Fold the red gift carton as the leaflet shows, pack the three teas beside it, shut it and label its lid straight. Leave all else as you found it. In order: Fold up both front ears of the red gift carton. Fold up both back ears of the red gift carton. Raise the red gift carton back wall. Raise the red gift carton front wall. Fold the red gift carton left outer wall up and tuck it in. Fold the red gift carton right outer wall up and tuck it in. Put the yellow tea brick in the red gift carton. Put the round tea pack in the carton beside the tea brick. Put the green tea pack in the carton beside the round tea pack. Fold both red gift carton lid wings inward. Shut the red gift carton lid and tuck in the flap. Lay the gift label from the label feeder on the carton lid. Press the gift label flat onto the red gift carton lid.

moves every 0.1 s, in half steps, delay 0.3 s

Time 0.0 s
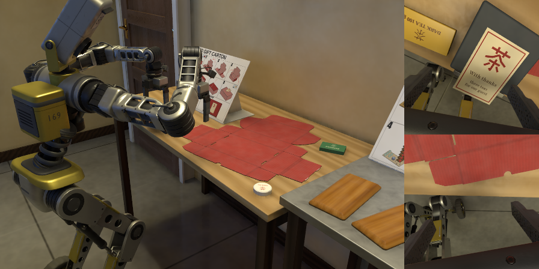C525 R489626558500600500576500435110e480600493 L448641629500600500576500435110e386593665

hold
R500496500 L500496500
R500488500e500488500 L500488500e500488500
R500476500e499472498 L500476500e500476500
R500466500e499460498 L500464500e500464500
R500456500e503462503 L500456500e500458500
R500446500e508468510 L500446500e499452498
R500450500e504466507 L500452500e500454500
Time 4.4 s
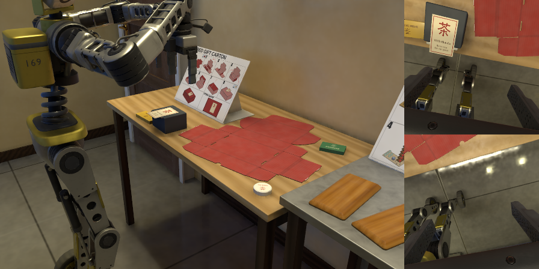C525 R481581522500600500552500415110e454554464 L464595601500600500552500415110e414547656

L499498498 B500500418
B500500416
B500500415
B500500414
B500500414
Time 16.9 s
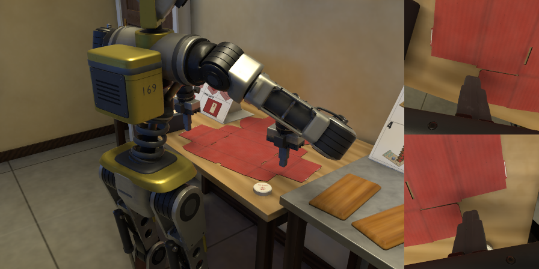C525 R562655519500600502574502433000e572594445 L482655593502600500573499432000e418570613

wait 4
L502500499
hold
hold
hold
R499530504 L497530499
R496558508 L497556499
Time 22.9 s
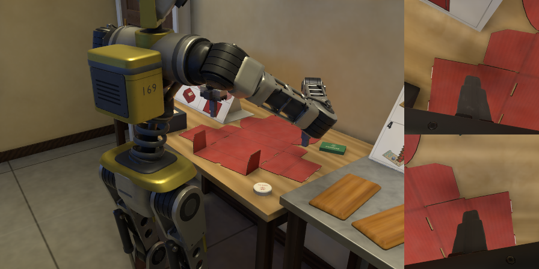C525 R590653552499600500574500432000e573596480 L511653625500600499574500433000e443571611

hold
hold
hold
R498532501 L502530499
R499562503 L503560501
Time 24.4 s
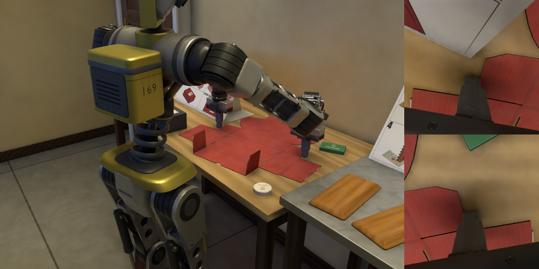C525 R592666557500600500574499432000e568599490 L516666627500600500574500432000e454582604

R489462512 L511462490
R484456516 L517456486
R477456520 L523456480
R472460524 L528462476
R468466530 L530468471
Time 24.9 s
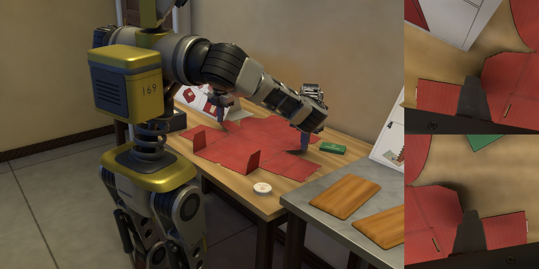C525 R590658559501600499574499432000e570597490 L517658626500600500574501432000e454577606

R466474532 L534474468
R465482535 L537482467
R463488535 L539490464
R463498535 L539498464
R463506535 L537506467
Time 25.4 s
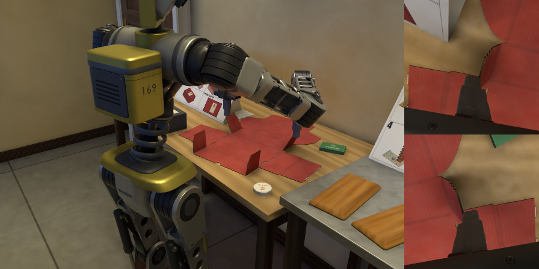C525 R583649565501600500574499432000e569595494 L525649619500600500574500432000e457572606

R463516535 L536516467e534508476
R466524532 L534524468e536512474
R471530528 L529534474e535516472
R476536523 L523542480
R483544514 L511552490
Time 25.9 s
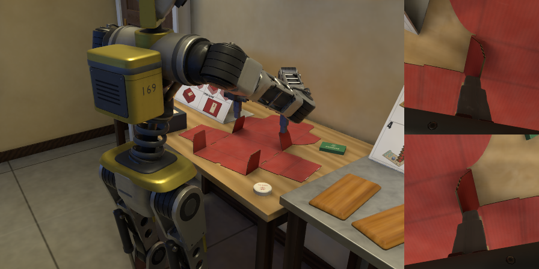C525 R573649575500600500574500432000e565595502 L535649610500600500574500432000e465573601

R492550507 L501558497
R499550503 L497556503
R501546502 L499548503
R500530500 L500530500
R501506497 L498506501
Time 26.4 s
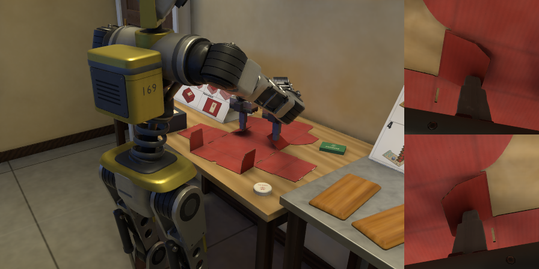C525 R568660579500600500574500432000e559597507 L539660606500600500574500432000e473579594

R508476491 L489476510
R518450484 L476442523
R528438476 L461424536e449450557
R534444470 L451432537500500500514e442452553
R541450470 L454442513500500500508e443460544
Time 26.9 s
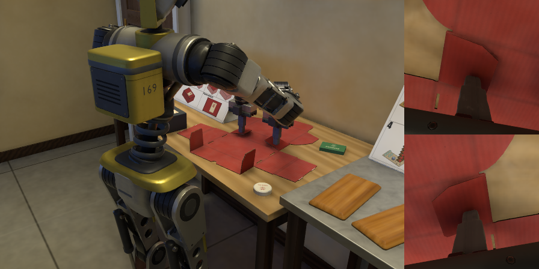C525 R570661578500600500574500432000e558599507 L538661607500600500574500432000e472581593

R542452476 L468448479500500500517e457466531
R544458498505500496500 L488468443e485478513
R541470522510500492500 L505494418499500503523
R538486544515500487500 L513508405
R535500556518500484500 L514514407498500501528
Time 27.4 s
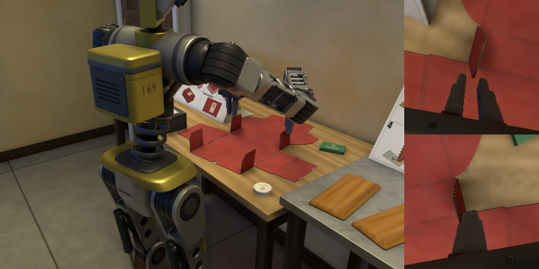C525 R580647571501600500574500432000e566594500 L528644609501600501574500432023e459570606

R528516554516500484500 L513526412
R523530545515500487500 L514542420500500500531
R516550529510500491500 L516556425
R506562511 L513558437e532532469
R501544502 L508538460e519516481
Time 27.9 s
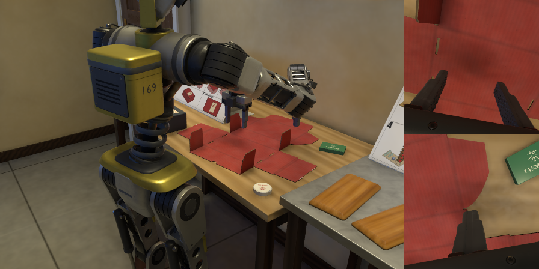C525 R589646583512598514574500432000e565591504 L531648585500600500574500432083e463571603

R500518500e500500500
hold
L500500500
R500500500
hold
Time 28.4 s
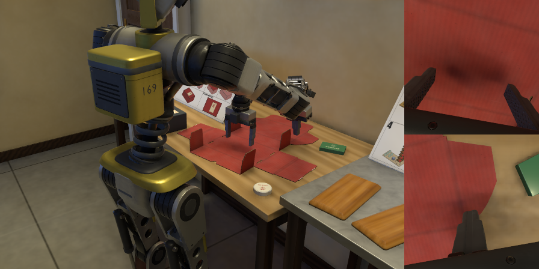C525 R590656585515597517574500432000e562594507 L533657574500600500574500432100e470577597

hold
L498500501
hold
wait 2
R487508500500504500500 L489526510500502500500
R474514498500506500500 L478550518500506500500
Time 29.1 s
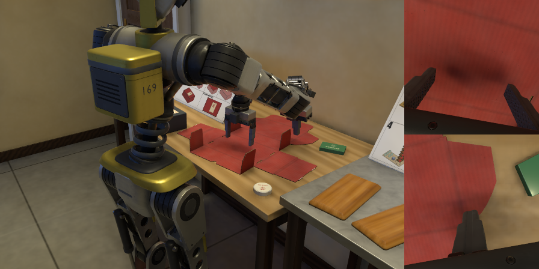C525 R590656585515597517574500432000e562593507 L533658574500600500573500432100e469577597

R473512496 L479552513
R485502492 L493536504
R489492487 L500520500
R486486483
R486482483 L500516500500500500500
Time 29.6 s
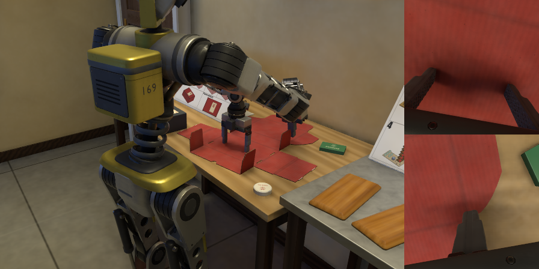C525 R586658585516597516572500430000e562595506 L529666577500600500572500430100e467581597

R484480484
R484480482
R482478483
R480482479
R478486478
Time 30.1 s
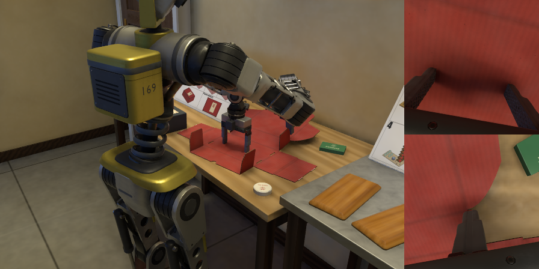C525 R583652581517597517572500430000e564596501 L530666577500600500571500430100e467581597

R475488476
R475490476
R475494475
R475498475
R474502473
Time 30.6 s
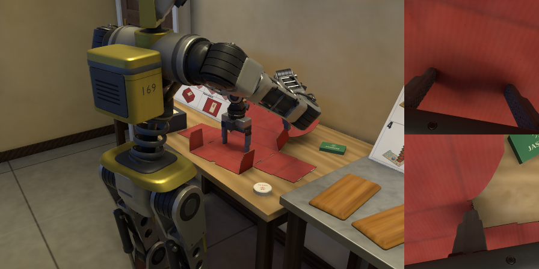C525 R578647576517597518572500430000e567597495 L530666576500600500571500430100e467581597

R474504473
R474508473
R474512473
R475516475
R477520474
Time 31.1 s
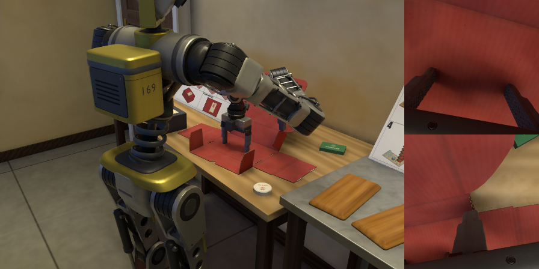C525 R572644570517597518572500430000e568599490 L530666576500600500571500430100e467581597

R477524476
R480524477e500506481
R487522485
hold
R502514499
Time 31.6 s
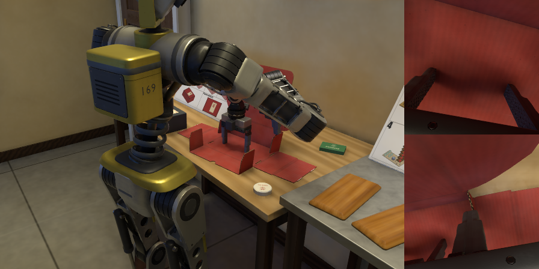C525 R565646564516597517572500430000e568601484 L530666576500600500571500430100e467581597

hold
hold
R499518496
R493522492
R496520493
hold
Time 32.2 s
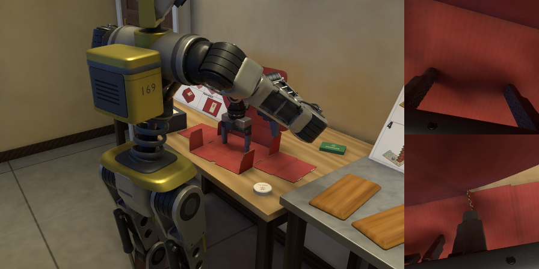C525 R564647563516597517572500430000e569601483 L530666576500600500571500430100e467581597

hold
L490474508506500494487
L479434513516500484471
L468414517524500475500e449436550
L454424515530500471481
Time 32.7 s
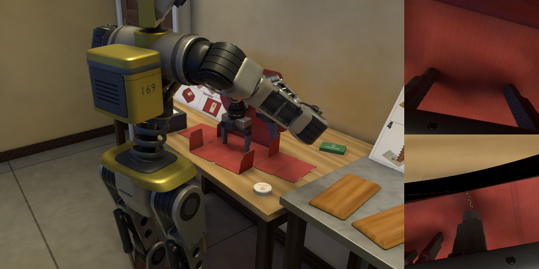C525 R563648561516597516572500431000e568602482 L530666576500600500571500430100e467581597

L439440520537498465500
L431452521542498461482
L428460517543500458500
L431468514545500458496
L437486508544500456500
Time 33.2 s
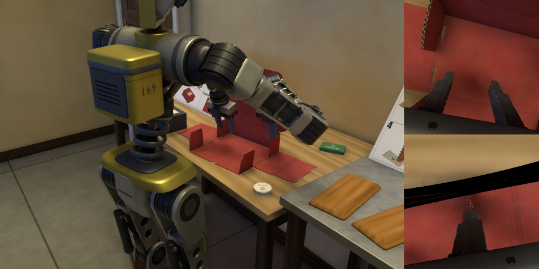C525 R563648561515597516572500431000e568602482 L519648581523594524571500430052e453569608

L448504500543500457497e462578487
L459520497537500465500e465592476
L467534496529498474497e465586471
L480548498518500484500e470568472
L493552498506500494491e476550478
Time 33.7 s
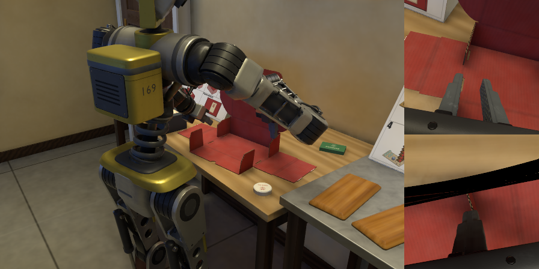C525 R563648561515597516572500431000e568602482 L502641583555563555571499430027e439578610

L500534500502500499500e487528487
L503512501501500502485
L503502501
L501502504499500504500
L509504510490500522500e491490505
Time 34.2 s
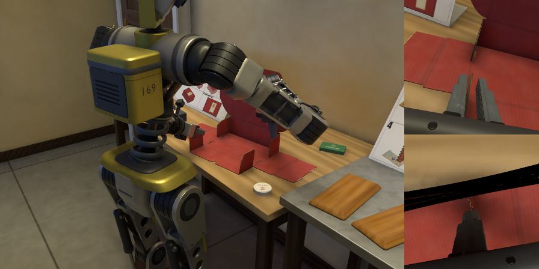C525 R563648561515597516572500431000e568602482 L497651582562547563572500430015e432594604

L520504515482500542500e498476513
L524508515476502550500
L524510515475504552500
L523514513473506553500
L523518511473506551500
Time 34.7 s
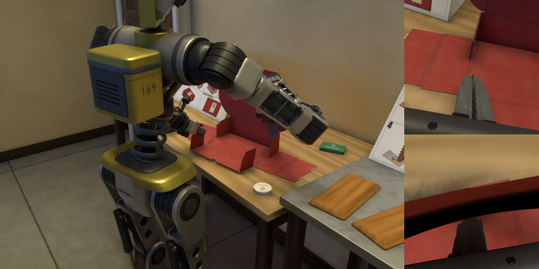C525 R563648561516597516572500431000e568602482 L499651583555559559570506429002e431591606

L520520510474508550500e550464505
L518522509474510549500e552468500
L515526508471510547500
L513526508469510546500
L511528509466508545500
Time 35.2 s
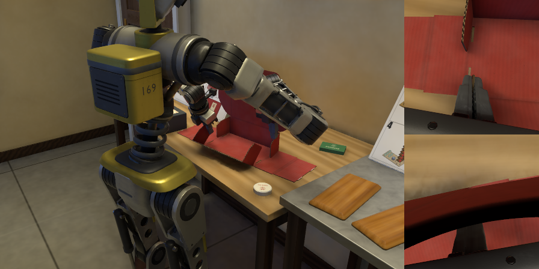C525 R563648561516597516572500430000e568602482 L506653586523589538560518422002e441580609

L509530510464506543500
R503510501 L508532510461502542500
L505530509464502539500
L502528506472502530500
L501528504480502521500
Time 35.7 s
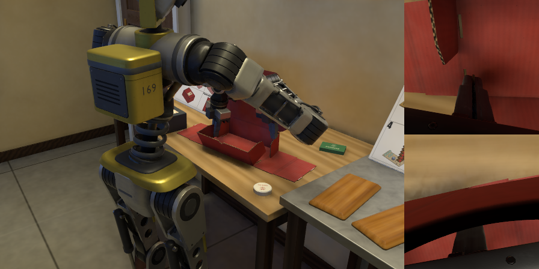C525 R563648561516597516572500431000e568602482 L510658588486599508546513412002e454579606

L499530503485500518500
L499530503488500514500
L496526501494500506500
L496522501500502500500
hold
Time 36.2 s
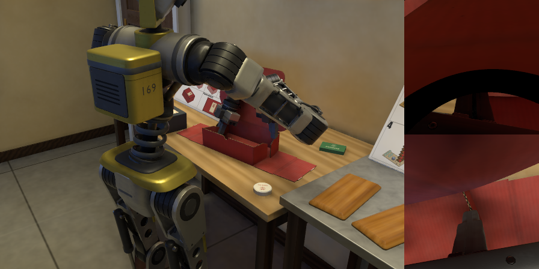C525 R563648561516597517572500430000e568602482 L511663589461590482544501410002e467585595

hold
R498496494498500501514
R495482491498500501536
R492482490503500497500
R492498490508500493500
R491526492510500491500
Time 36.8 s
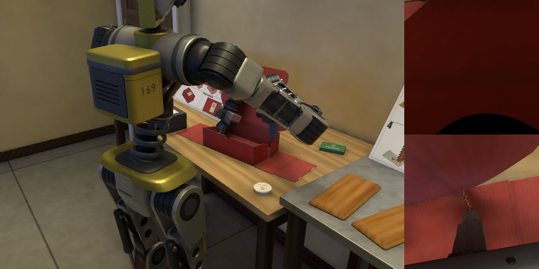C525 R563647561516597517572500430003e569602482 L512664590458588480544500410002e470586593

R492546496510500491496
R494558496510500491500
R496558495511500488496
R494558496511502488500
R493554498511500490488
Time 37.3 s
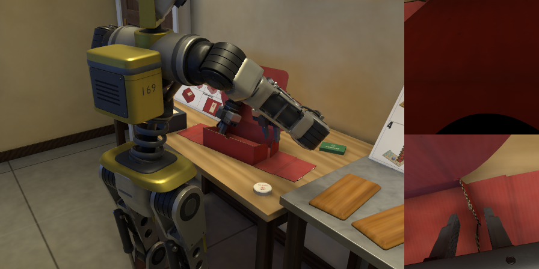C525 R560650558522595523572500430034e568604476 L512664590458588480544500410002e470586593

R494534500
R499512503502500499482
R499502504500500500500
R501502502
R501502502
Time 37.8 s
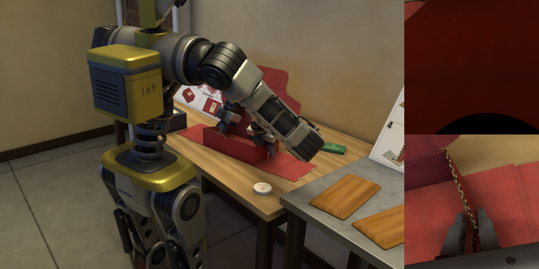C525 R559663557530590531572500430018e564609471 L512664590458588480544500410002e470586593

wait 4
R503504503
hold
hold
L496514501500502500518
L496504501501502497500
L496480499504500488500
L497454497508500479500e444464554
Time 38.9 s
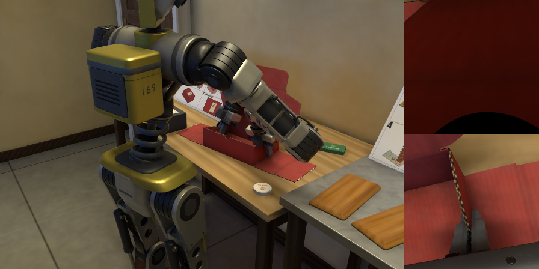C525 R558663557530590532572500430002e563609471 L512664590458588480544500410002e470586593

L497434499512500473500e439450558
L497432497514500472500e442450548
L497434497514500472500
R501504497 L495436497512496473497
R506504492 L482448497514480472500
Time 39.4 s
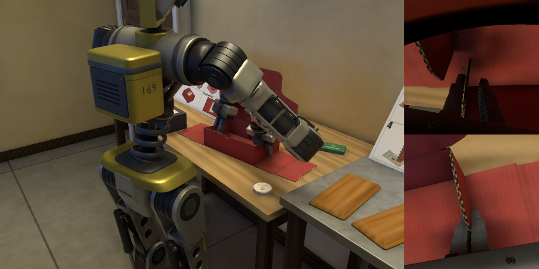C525 R559663558530590532572500430002e563610472 L511656589470594486543500410020e459580603

R514504485 L466462500514464472495
R519504481e513488483 L456476500513454470500
R519504481 L450484502513456470496
R519504481 L435502502508472474500
R519504481 L422522505503488478494
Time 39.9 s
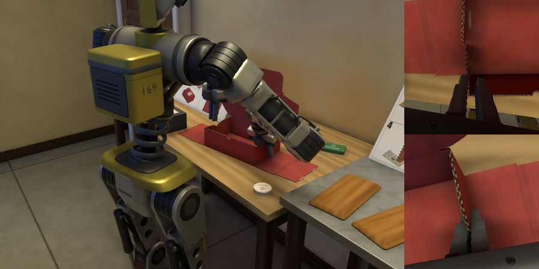C525 R560663556530590532572500430002e564609470 L507641589497600498555500417012e441571611

R515504487503500501500 L418540506501496477500
R511504490504500505500 L427552507502498474500
R508504493507500508500 L445564505508496466500
R504504494509502510500 L462570506513492458500
R503504497509502510500 L476560504517490456500
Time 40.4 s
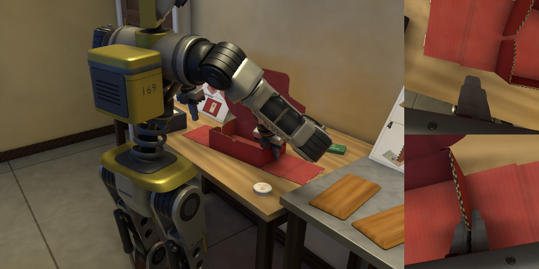C525 R564663552530590532572501430002e567606465 L489643590521598506572489431000e412572611

R501504497509500510500 L487546504520488458500
R502504499509500510500 L493534504523488461500e457546457
R502504499509500508500 L496528506525488462500e467550458
R502504499507500508500 L498522507526486464500e479550461
R502504499506500506500 L516512518517492475500e497538478
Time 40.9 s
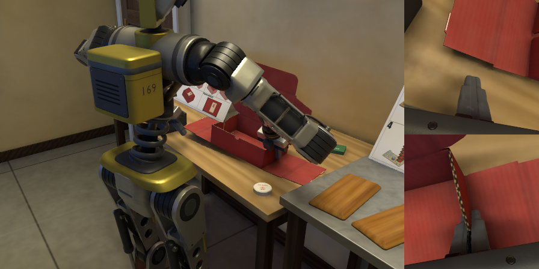C525 R565663551523589539571512431002e568605460 L479658591553583520569472434000e390578601

L532504534507496489500e514522498
R500504500 L542500545
L541500541
L528500527
hold
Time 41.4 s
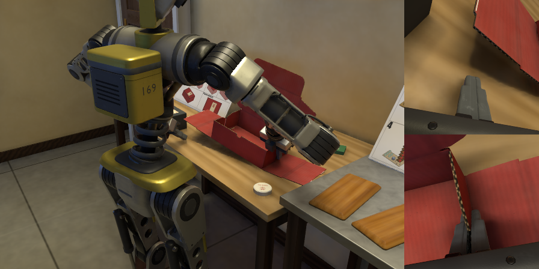C525 R565663551518588543570519431002e568604457 L481663595568563537567466434000e387589594

hold
hold
R498504501494500494500 L508486491491500490500
R498504501485500486500 L516472484481500481500
R497504503482500483500 L521468480477500476500
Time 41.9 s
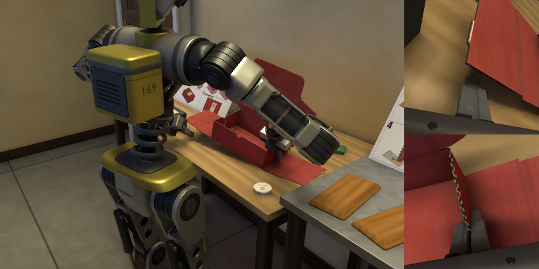C525 R565663551519588543570519431002e568604457 L487663601568563537567466434000e390590596

R497504503484500482500 L524468477477500476500
R498504501490500489500 L527466474478502478500
L529464472482502483500
L530466469485504492500
R500504500497500499500 L532470469488508502514
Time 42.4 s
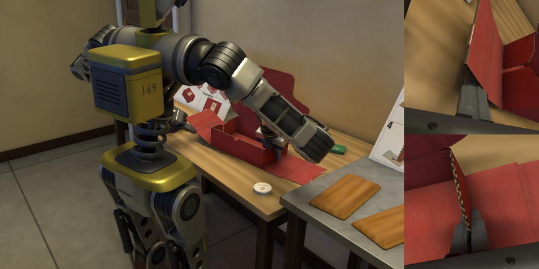C525 R565663551529590533571503430002e567606463 L491657597578556528561446441000e388589595

L530470475489512510509
L526466483488516514512e535458541
L525462492487520519500
L523464494486520521527
L522476491482522521500
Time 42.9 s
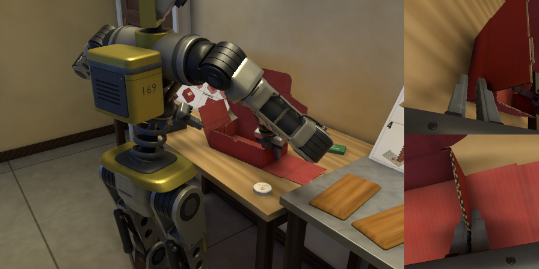C525 R565663551530590532571501430002e567606464 L499648590581556516555436447008e391587598

L519488487480524521515
L521494487479522520500
L520496485481520519500
L520502485481520519513
L524508484483518518500e570472513
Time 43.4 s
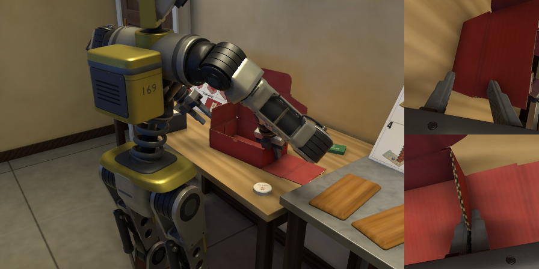C525 R565663552530590532572501430002e567606464 L504641587570571492556439445049e403571609

L529516480482518516506e554512505
L529526474482518516500e553532501
L527532472485516518500e554536499
L522530478494512521500e563516498
L514526485502510527500e573492497
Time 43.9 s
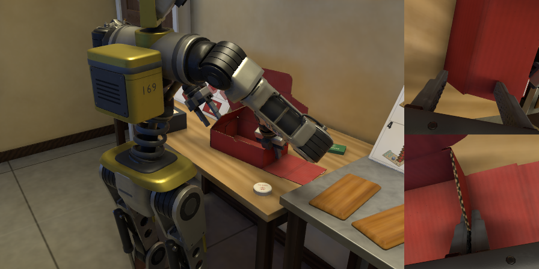C525 R565663551530590532571501430002e567606464 L510642583554578469557439444068e420562614

L508522491511508532500e574480495
L503518495516506535496e575478490
L501520497518504536500e575480486
L500520500516504537496e580482480
L498520501516504537500
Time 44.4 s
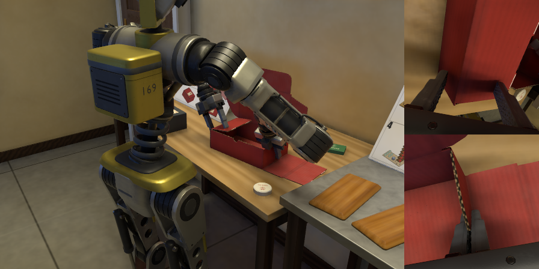C525 R565663551531590532571500430002e567606464 L514649578532586461562450440068e437564613

L499518503516504537494
L497520503514504537500
L494524506511502539494
L492528507509500539500
L490528509506500538490
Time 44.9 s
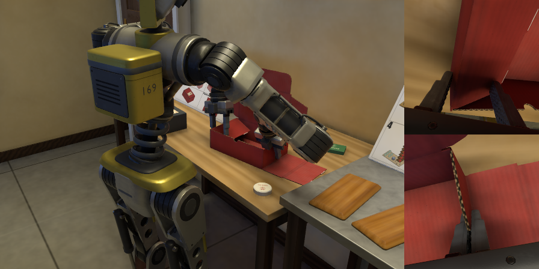C525 R565663551531590532571500430002e567606464 L514653578500597475571482431054e456559608

L487522511507500534500
L487516511506500525487e525534475
L487508511503498516500e505522490
L488504508502500508490e500514500
L485502511504502507490e497504503
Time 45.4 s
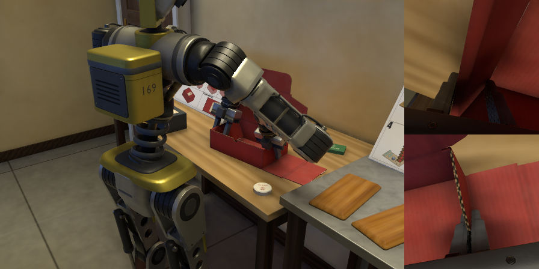C525 R565663551531590532571500430002e567606464 L512658581467593482571511431039e472566598

L483500512505502509490e502498499
L485500511508500510490
L490504508504500507490
L495506504500502500490
L500508500491502492492
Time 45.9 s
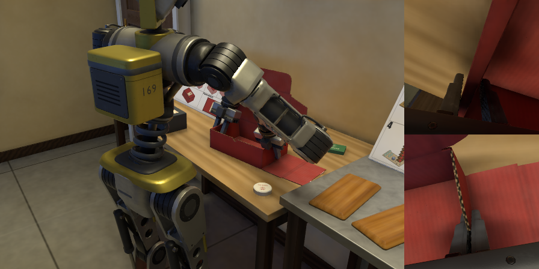C525 R565663551531590532571500430002e567607465 L511658582465592480571513431023e470568599

L501510497487500487493
L499512498488500489494
L499512498494502496495
hold
hold
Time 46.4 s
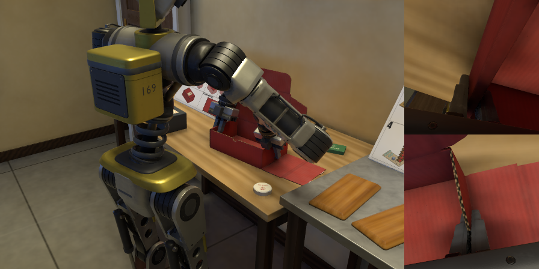C525 R565663551531590531571500430002e567606465 L510658583471592474572503431010e465568602

L497520499500498500507
L497528499
L497536499499498498507
L497540499
L497540499498498501500
